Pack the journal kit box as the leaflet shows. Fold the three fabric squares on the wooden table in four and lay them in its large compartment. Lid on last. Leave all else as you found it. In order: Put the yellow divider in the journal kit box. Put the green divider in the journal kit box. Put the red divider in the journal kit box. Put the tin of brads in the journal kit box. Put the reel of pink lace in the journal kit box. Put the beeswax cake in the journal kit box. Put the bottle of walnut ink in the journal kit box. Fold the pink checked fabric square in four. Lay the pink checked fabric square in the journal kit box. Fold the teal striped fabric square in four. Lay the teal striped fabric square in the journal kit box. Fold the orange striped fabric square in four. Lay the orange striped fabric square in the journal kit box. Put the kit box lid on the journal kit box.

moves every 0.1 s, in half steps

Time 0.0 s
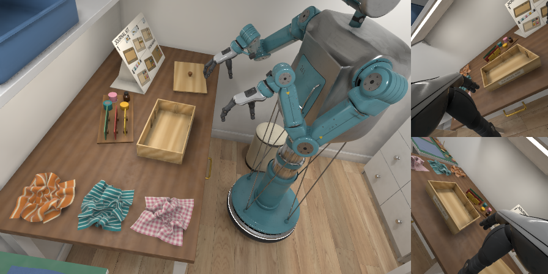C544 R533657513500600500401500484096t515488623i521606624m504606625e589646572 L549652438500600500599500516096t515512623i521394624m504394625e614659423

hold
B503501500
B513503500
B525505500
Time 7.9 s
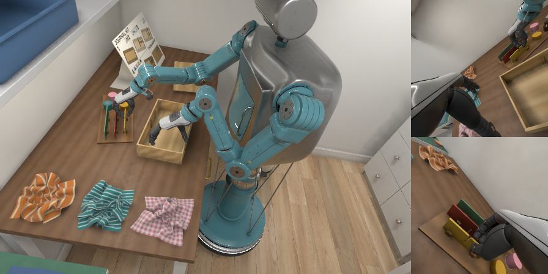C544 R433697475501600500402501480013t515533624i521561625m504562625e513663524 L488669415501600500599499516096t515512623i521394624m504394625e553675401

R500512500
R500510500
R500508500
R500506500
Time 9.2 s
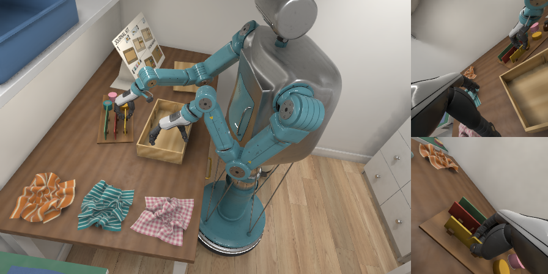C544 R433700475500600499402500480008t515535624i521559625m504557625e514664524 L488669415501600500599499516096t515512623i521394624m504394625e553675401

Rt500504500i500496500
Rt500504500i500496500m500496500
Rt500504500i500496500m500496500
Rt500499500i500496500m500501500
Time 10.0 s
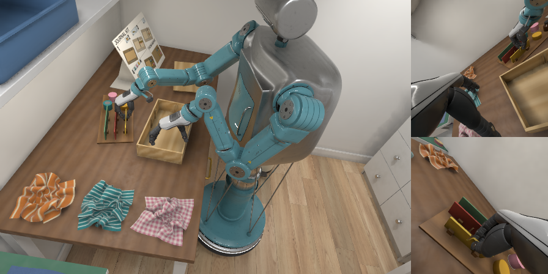C544 R433700475500600499402500480000t515539624i521553625m504553625e514664524 L488669415502600500599499516096t515512623i521394624m504394625e553676401

hold
hold
Rm501493497
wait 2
R500494500
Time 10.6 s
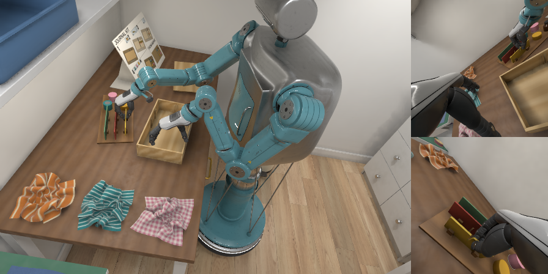C544 R433700475500600499402500480000t515539624i521553625m504553625e514664524 L488669415501600500599499516096t515512623i521394624m504394625e553675401

R500486500
R500474500
R500462500
R500450500
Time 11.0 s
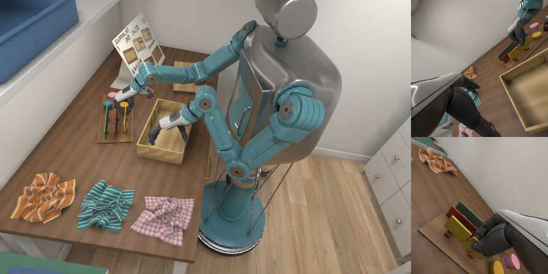C544 R433694475500600499402500480000t515540624i521553625m504553625e513663524 L488669415501600500599499516096t515512623i521394624m504394625e553675401

R503444503
R512446505
R522452506501502499500
R533464511501506499500
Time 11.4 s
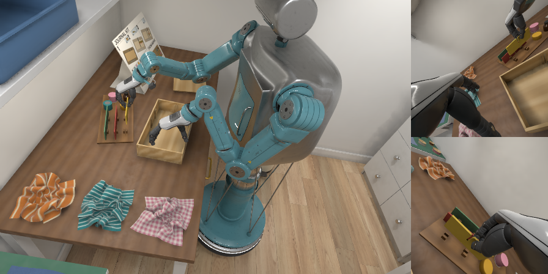C544 R437683476500600500402500481000t515540624i521553625m504553625e511661525 L488669415501600500599499516096t515512623i521394624m504394625e553675401

R543476515500510500500
R556488518500512500500
R562496521501512499500
R566500522501512499500
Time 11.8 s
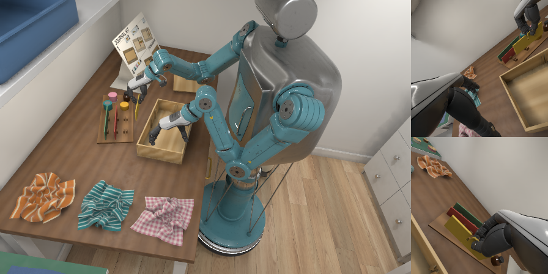C544 R449680480500600500401500489000t515540624i521554625m504553625e517664529 L488669415502600500599499516096t515512623i521394624m504394625e553675401

R566502522500512500500
R566502522500512500500e540514528
R566502522501512499500t501516494
R566500522500512497500
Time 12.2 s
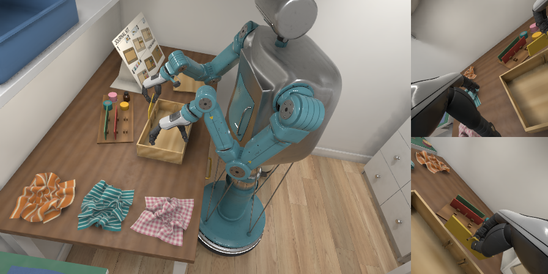C544 R463680485499600500400499498000t515540624i521553625m504553625e526668535 L488669415501600500599499516096t515512623i521394624m504394625e553675401

R566500522500512497500
R566500522501512499500
R566502522501512499500
R565502521501512499500
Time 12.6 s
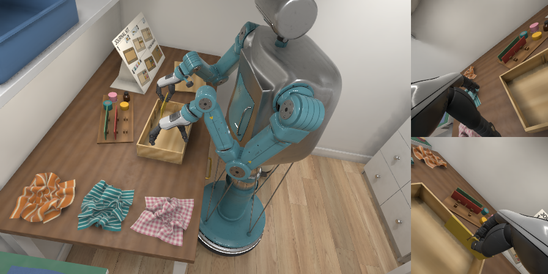C544 R477680489500600500400500507000t515540624i521553625m504553625e535671539 L488669415502600500599499516096t515512623i521394624m504394625e554675401

R560502520501512499500
R543506515501508499500
R519506506
hold
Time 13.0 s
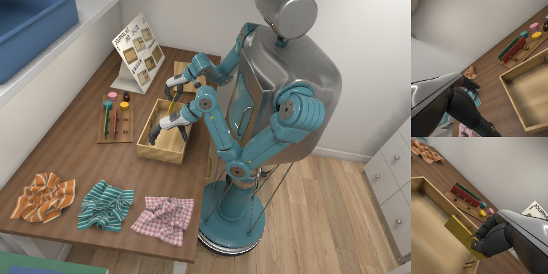C544 R485681492500600500401500512000t515540624i521553625m504553625e542671542 L488669415501600500599499516096t515512623i521394624m504394625e554675401

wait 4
R500500500
hold
hold
R501502501
R501506501
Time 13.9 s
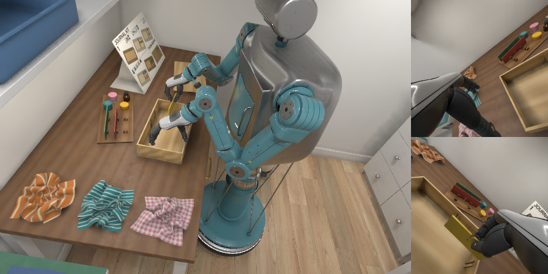C544 R485681492501600501401500512000t515540624i521553625m504553625e542671541 L488669415501600500599499516096t515512623i521394624m504394625e554675401

R503508500
R503512500500498500500
R504516501
R504518501499498501500
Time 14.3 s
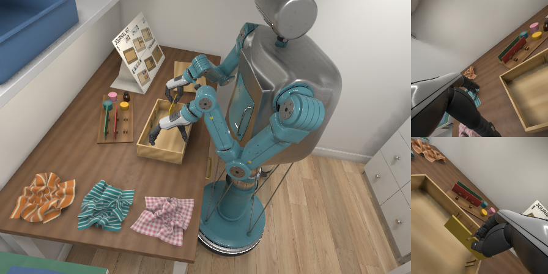C544 R485684492500600501401500511000t515540624i521553625m504553625e544671543 L488669415501600500599499516096t515512623i521394624m504394625e554675401

R504518501499496501500
R503516503
R503514503
R501510501
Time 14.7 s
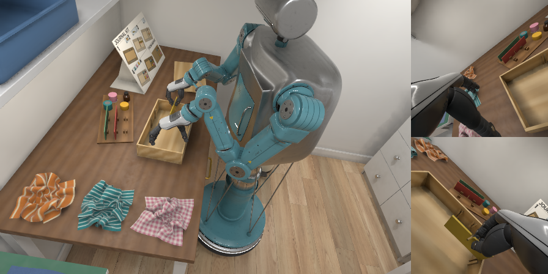C544 R486687492500600500400500509000t515540624i521553625m504553625e548671545 L488669415501600500599499516096t515512623i521394624m504394625e554675401

R503506500500498500500
hold
R500502500
hold
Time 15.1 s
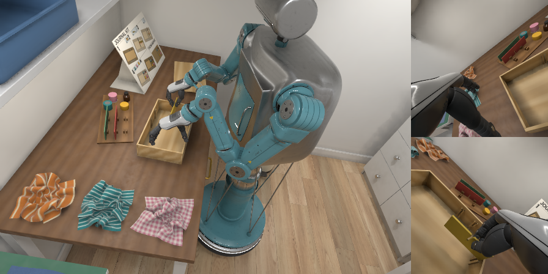C544 R486688492500600500400500508000t515540624i521553625m504553625e548671546 L488669415501600500599499516096t515512623i521394624m504394625e554675401

hold
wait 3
R500502500t500515494m501493496
R500506500e499496507
R500508500
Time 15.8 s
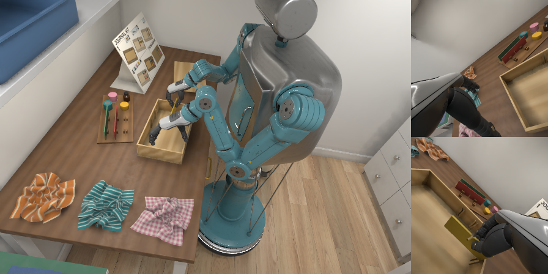C544 R486689492500600500400500508000t515539624i521553625m504553625e548671546 L488669415501600500599499516096t515512623i521394624m504394625e554675401

R500510500
R500512500
R500510500
R500510500
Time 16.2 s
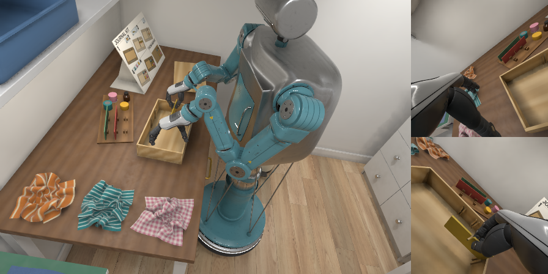C544 R486691492500600500400500508000t515539624i521553625m505553625e549670547 L488669415501600500599499516096t515512623i521394624m504394625e554675401

R500512500
R500512500
R501510501
R501510501
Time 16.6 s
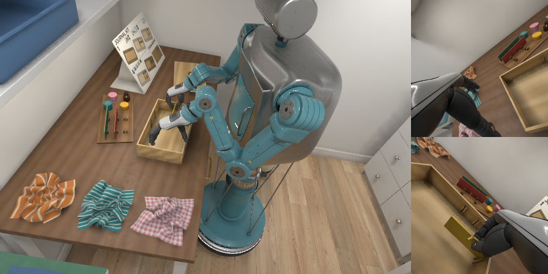C544 R487694493500600500400500508000t515539624i521553625m505553625e551670547 L488669415502600500599499516096t515512623i521394624m504394625e554675401

R500510500
R499510499
R500510500
R500512500
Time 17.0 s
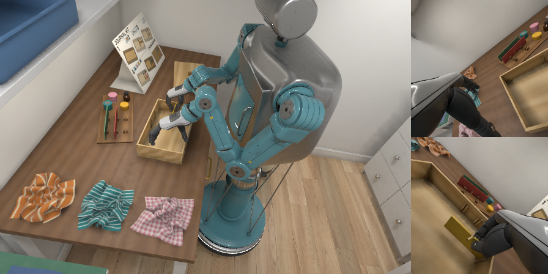C544 R486696493500600500400500508000t515540624i521553625m505553625e552670547 L488669415501600500599499516096t515512623i521394624m504394625e554675401

R500512500
R500512500
R500510500
R500510500
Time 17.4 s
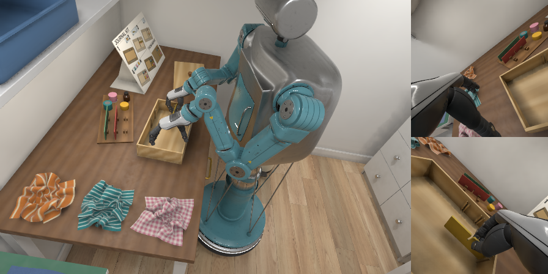C544 R486699492500600500400500508000t515540624i521553625m505553625e553670548 L488669415501600500599499516096t515512623i521394624m504394625e554675401

R500510500
R500510500
R500510500
R500508500
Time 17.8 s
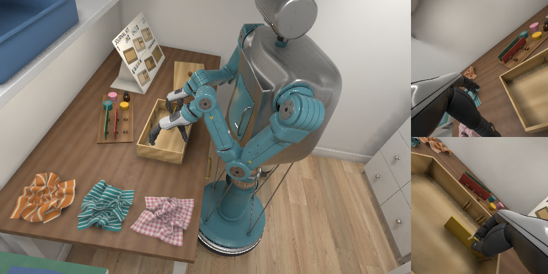C544 R486701492500600500400500508000t515540624i521553625m505553625e554670548 L488669415501600500599499516096t515512623i521394624m504394625e554675401

hold
hold
R500504503
hold
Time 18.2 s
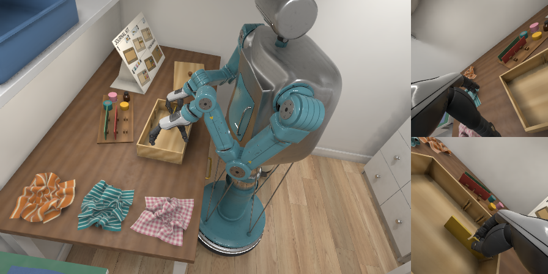C544 R486701493500600500400500508000t515540624i521553625m505553625e554670548 L488669415501600500599499516096t515512623i521394624m504394625e554675401

hold
R500502503
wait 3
Rt500508498i500495498m500497499
Rt501500500i500499500m500499500
Rt500499500i500501500m500501500
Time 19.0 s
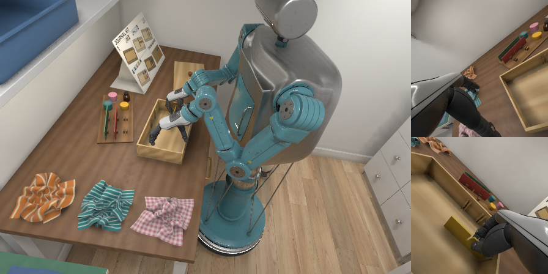C544 R486701493500600500400500508001t515538624i521554625m504553625e554670548 L488669415501600500599499516096t515512623i521394624m504394625e554675401

Rt500499500i500502500m500502500
R501502501t500499500i500503500m500503500
Rt500498500i500503500m500503500
Rt500493500i500506500m500508500
